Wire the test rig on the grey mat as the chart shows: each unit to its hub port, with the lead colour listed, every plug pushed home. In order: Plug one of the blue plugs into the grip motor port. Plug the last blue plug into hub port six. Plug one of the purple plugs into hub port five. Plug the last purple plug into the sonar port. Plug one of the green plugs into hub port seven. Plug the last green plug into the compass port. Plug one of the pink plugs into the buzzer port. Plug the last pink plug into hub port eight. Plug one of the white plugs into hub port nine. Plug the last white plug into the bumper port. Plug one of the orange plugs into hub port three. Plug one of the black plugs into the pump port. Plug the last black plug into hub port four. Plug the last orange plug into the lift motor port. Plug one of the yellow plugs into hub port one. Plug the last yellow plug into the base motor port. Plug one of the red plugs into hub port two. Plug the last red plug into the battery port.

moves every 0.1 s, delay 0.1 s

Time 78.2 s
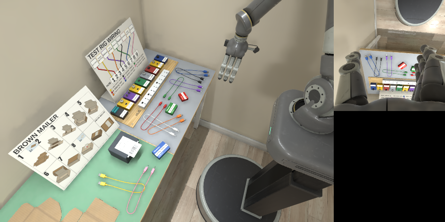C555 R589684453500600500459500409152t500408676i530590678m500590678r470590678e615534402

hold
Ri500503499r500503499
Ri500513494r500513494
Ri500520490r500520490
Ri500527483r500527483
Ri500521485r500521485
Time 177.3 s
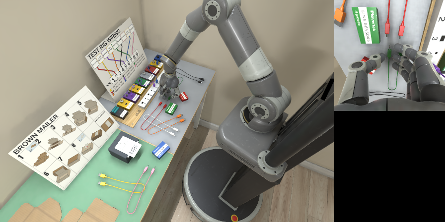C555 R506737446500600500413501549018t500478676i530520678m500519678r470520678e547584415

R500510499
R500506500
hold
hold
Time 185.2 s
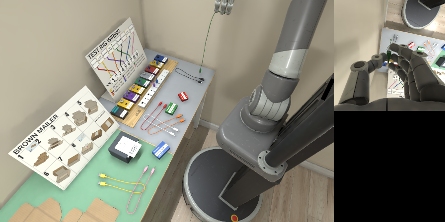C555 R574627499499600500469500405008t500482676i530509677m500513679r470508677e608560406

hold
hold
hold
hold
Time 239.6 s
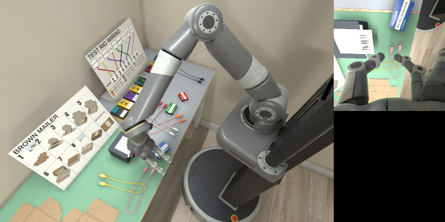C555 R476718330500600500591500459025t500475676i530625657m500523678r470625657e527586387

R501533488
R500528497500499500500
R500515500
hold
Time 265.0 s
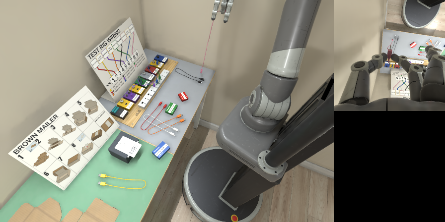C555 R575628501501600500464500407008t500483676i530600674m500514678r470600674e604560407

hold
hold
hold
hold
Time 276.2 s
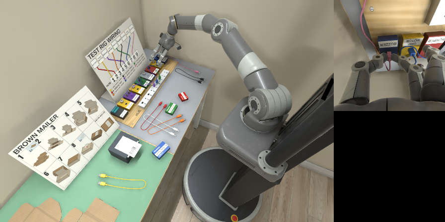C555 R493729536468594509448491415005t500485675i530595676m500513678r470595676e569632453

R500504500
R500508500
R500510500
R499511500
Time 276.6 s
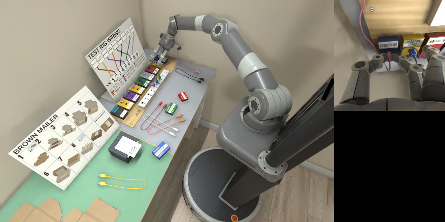C555 R493731536468594509448491415005t500485675i530595676m500513678r470595676e569633453

R499510500
hold
hold
R500503500
R500500500t500516493m500472486
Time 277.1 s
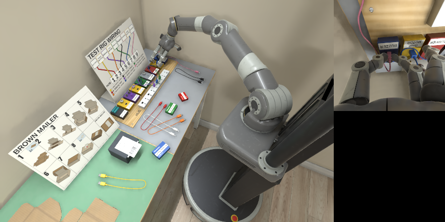C555 R493731536468594509448491415005t500485675i530595676m500513678r470595676e569633453

R499500500t500506498m500490496
Rt500499500m500501500
R499500500t500498500m500502500
Rt500497500m500502500
Rt500496500m500503500
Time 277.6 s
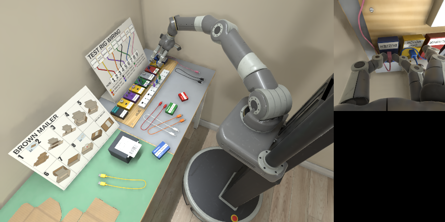C555 R493731536468594509448491415011t500482675i530595676m500516678r470595676e569633453

hold
Ri500502499m500503500r500502499
Ri500514493r500515492
Ri500520489r500520489
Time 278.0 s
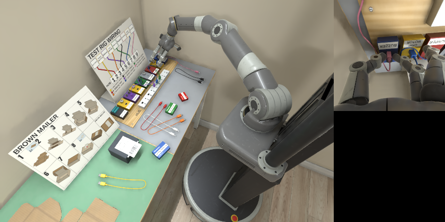C555 R493731536468594509448491415017t500479675i530599674m500519678r470599674e569633453

Rt500499500i500516490r500519488
Ri500515489r500515489
Ri500511491r500510492
Ri500508494
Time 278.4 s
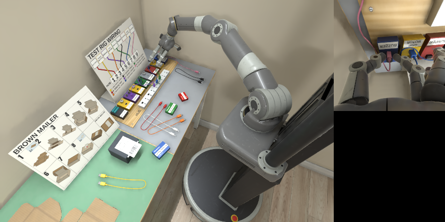C555 R493731536468594509448491415018t500479676i530620660m500520678r470621660e569633453

Ri500504497r500503497
R501498500
R501489500500500499500
R501477499499501498500
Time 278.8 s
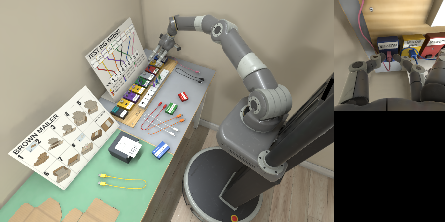C555 R493729536468594509448491415018t500479676i530624657m500520678r470624657e569631453

R502464498498501494500
R507458495496500489500
R521464489496500488500
R534475483497500489500e514464495
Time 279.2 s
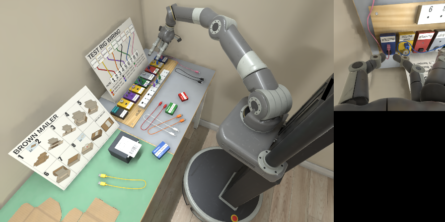C555 R497714533481598506447494416018t500478676i530624657m500520678r470624657e565622450

R545487480497499492500e527461496
R547498478497498495500
R549505477498498495500
R552505475498498495500
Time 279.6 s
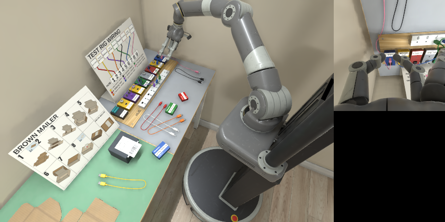C555 R518711524490599503448497414018t500478676i530624657m500520678r470624657e579605448

R553504475498498495500
R552504475498498495500
R551505475498498496500
R549507476498499496500
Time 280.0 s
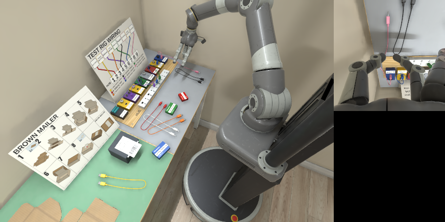C555 R541713513496600501451499413018t500478676i530624657m500520678r470624657e591592443

R539518482498499496500
R525530489
R512534494499499498500
R504530498
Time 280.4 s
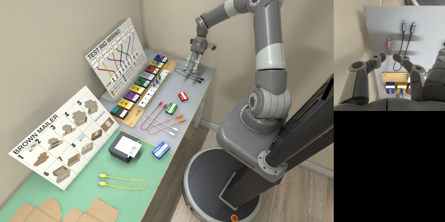C555 R554723508500600500452500412018t500478676i530624657m500520678r470624657e596591442

R500518499
R500506500
hold
hold
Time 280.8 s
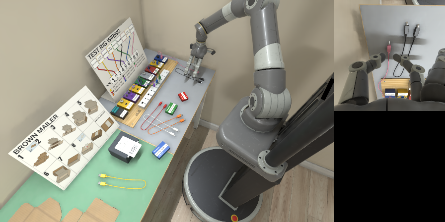C555 R554729507500600500452500412018t500478676i530624657m500520678r470624657e595595445

R500510500
R500519501
R500521501
R500517500500500501500
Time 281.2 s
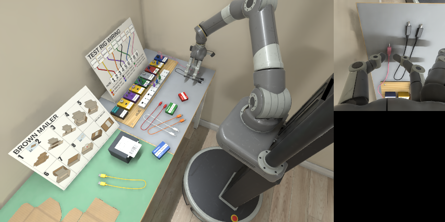C555 R554736508500600499452500412018t500478676i530624657m500520678r470624657e594599447

R500513500
R500510500
R500506500
hold
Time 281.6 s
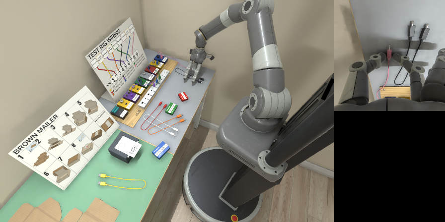C555 R554740508500600500452499412018t500479675i530624657m500520678r470624657e594602449

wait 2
Rt500499501
Rt500504501m500495500
hold
Rt500505500m500494500
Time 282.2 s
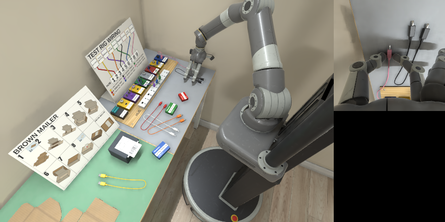C555 R554740508500600500452500412015t500480676i530624657m500518678r470624657e594602449

Rt500506500m500494500
Rt500506500m500494500
Rt500502499m500497499
Rt500505497i500497503m500493496r500496504
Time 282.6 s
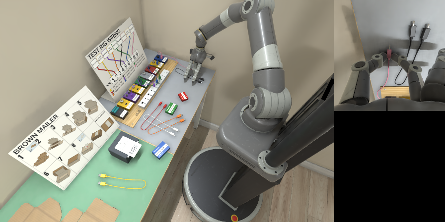C555 R554740508500600500452500412009t500482677i530624657m500514679r470624657e594602448

Rt500506497i500493506m500492496r500493506
Rt500507498i500493506m500492497r500493506
R500495500500500500500t500507498i500492506r500492506
R499485499i500492506r500492506
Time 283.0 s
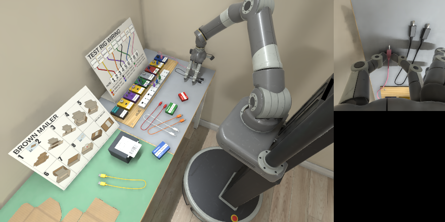C555 R554740508500600500452500412007t500482676i530618663m500513678r470618663e594602449

R499472499i500493505r500492506
R500462499i500493505r500492505
R493457499499497500500
R482458498499491500500m500491497r500495503
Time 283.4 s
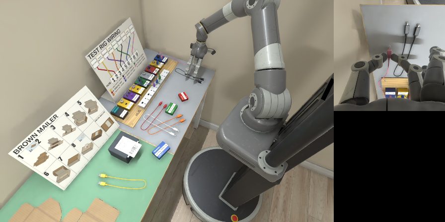C555 R553724507500600500454500411007t500483676i530608670m500513678r470607670e595592443

R467469497499484500500r500495503
R453484495499478500500
R446496494500474500500
R444500494500472500500
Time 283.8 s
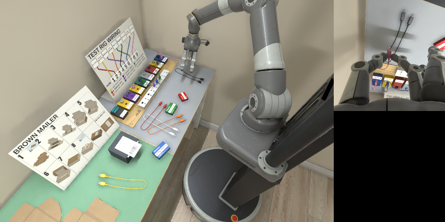C555 R534715505500600500484500401007t500483676i530607671m500513678r470602673e588592442

R444501493500472500500
R445503493500473500500
R453511495500477500500
R467524496501484500500
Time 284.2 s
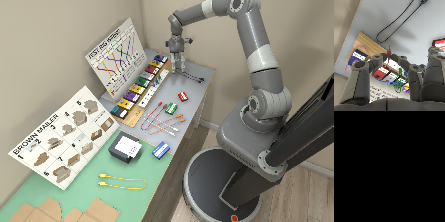C555 R511717502500600499525499403007t500483676i530607671m500513678r470602673e575601444

R482531498501491501500
R493530500
R500521500
R501509500
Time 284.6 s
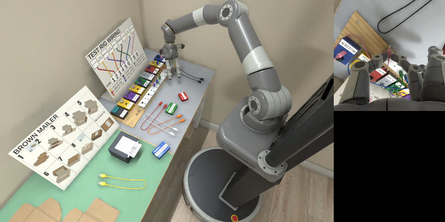C555 R506729502500600499533499405007t500483676i530607671m500513678r470602673e570609447

R501501500500500500500
hold
R500500500
R500504500
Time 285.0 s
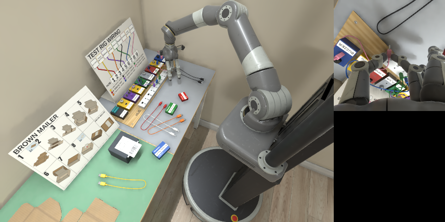C555 R506730502500600499533499405007t500483676i530607671m500513678r470602673e570609447

R501510500501500500500
R501512500502500497500
R501508500503500491500
R501506500505500486500
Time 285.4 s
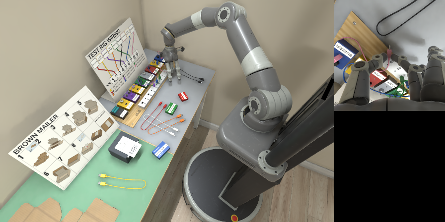C555 R507733502506600502533500405007t500483676i530607671m500513678r470602673e566611446

R501507500506500483500
R501506500506500481500
R500503500506500481500
R500505500506500481500
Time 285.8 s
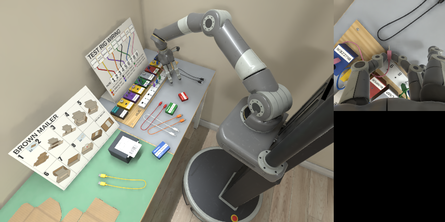C555 R507734502531594511533500406007t500483676i530607671m500513679r470602673e550616440

R500506500507500481500
R499507499507500482500
R498506499506500483500
R498505499505500486500
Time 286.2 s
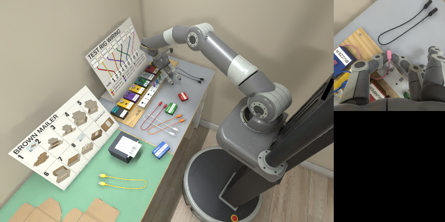C555 R508736502554582519533500406007t500483676i530607671m500514679r470602673e535630433

R498505499503500491500
R499503499
R499501500501500498500
R501497501500500500500r500498500
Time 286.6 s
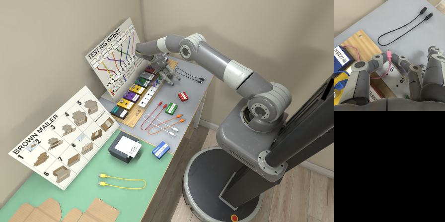C555 R507737502561577521533500406007t500483676i530607671m500514679r470602673e531637430

R503491501500500502500
R505483502499500506500
R505477502497500510500
R503480501496500510500e523466510
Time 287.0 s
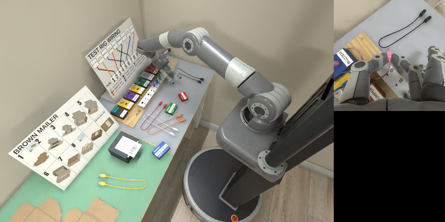C555 R509731503554582520533501406007t500483676i530607671m500514679r470600673e536625433

R501491500e514486507
Re504498502
hold
hold
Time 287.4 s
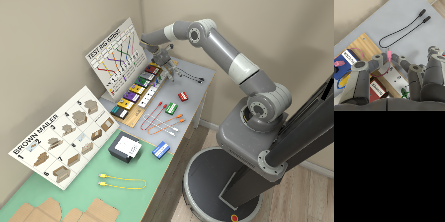C555 R509729502550585518533500406007t500483676i530607671m500514679r470600673e540621435

R504486498497500507500
R506472496494501516500t500511496i500501499m500482492r500503499
R506464493492503524500t500519492m500471485
R501466490489504529500t500524488i500499500m500464479r500500501
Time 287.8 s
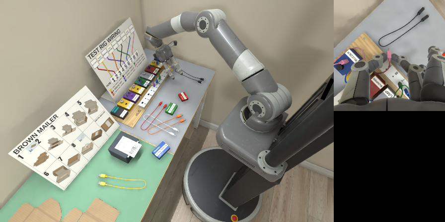C555 R510720500531594510531500405006t500484676i530607670m500513679r470602672e554605438

R491476488487507531500i500496502r500496502
R483487488486509532500i500494503m500464479r500494503
R478496487487510532500i500493504
R477502487489510531500i500493503r500496502
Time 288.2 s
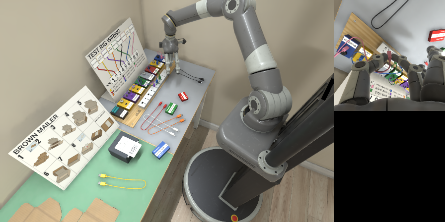C555 R503713494486599491521494402005t500485675i530602673m500513678r470598675e578598444

R480512490491508525500
R486521495494505518500i500496502
R491526498
R496523499499501504500
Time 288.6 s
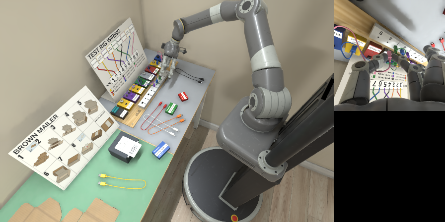C555 R496721492461591484515489402005t500485675i530596676m500513678r470595676e590607451

R498514499
hold
hold
hold
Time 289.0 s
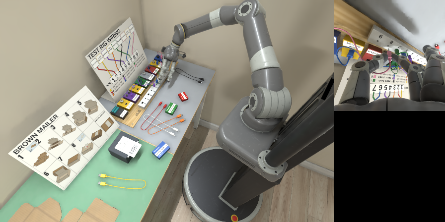C555 R495724491459590484514489402005t500485675i530596676m500513678r470595676e591610452

R500505500500500501500
R500509500500499502500
R500509501500499502500
R500507501
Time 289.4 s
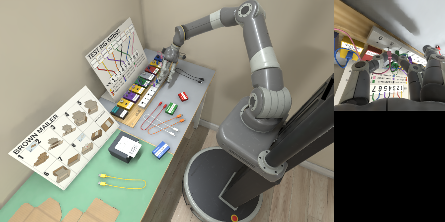C555 R495727492457589484516490402005t500485675i530596676m500513678r470595676e592613453

R500507499
R500506499
R501504500
hold
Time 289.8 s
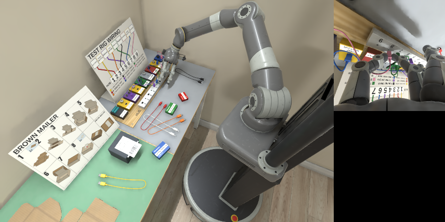C555 R495729491457589484516490402005t500485675i530596676m500513678r470595676e592614454

hold
hold
R500504500
R500507500
R500509500
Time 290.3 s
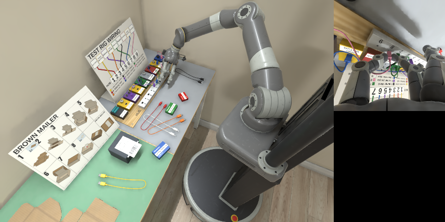C555 R495730492457589484516490402005t500485675i530596676m500513678r470595676e592615454

R500510500
R500509500
hold
hold
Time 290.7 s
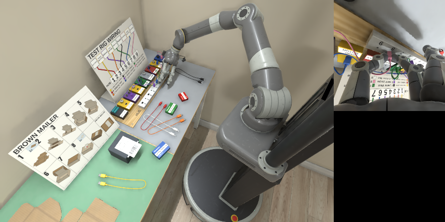C555 R495732492457589484516490402005t500485675i530596676m500514678r470595676e591616454

R501502499
R501500499t500516493i500499500m500471486
R501500500t500506498m500490496
Rt500499500i500501500m500501500
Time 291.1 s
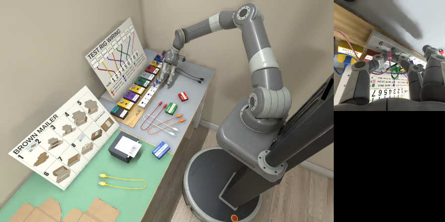C555 R495731492457589484516490402007t500484676i530594676m500514679r470595676e591616454

R500500500t500498500i500501500m500502500
Rt500497499m500503499
Rt500497499m500503499
Rt500495500i500514492m500504500r500514492
Rt500497501i500517490m500503500r500517491
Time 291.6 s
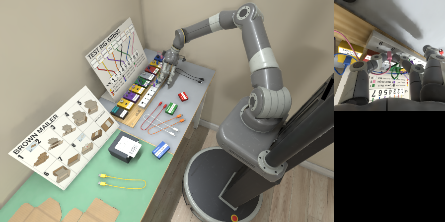C555 R495731492457589484516490402013t500481675i530596676m500518678r470596676e591616454

Ri500516490r500516490
Ri500516489r500516489
Ri500513490r500513490
hold
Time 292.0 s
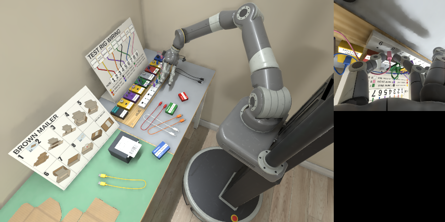C555 R495731492457589484516490402018t500478676i530622660m500520678r470621660e591615454

Ri500503497r500503497
R501498500i500504496r500503497
R501489499501500499500
R501477499501501497500i500505496
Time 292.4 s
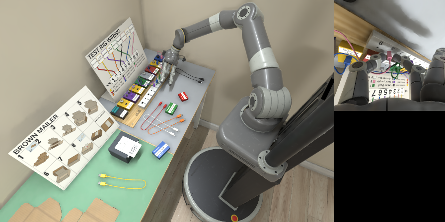C555 R495729492458589484515490402018t500478676i530621660m500520678r470622660e591614453

R503464496503501492500i500503497r500504496
R506457492505502486500i500503497
R511461478505504482500i500501499r500504496
R516470464505507481500r500503497
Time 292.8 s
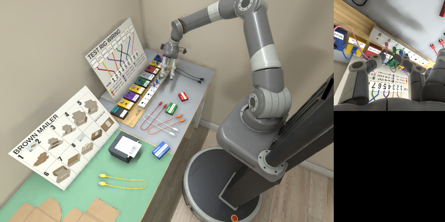C555 R499713487474596492510494401018t500478676i530624657m500520678r470622660e584594443

R520484453504509484500
R521495446503510486500
R518501442502511488500
R513502441501511491500r500503497
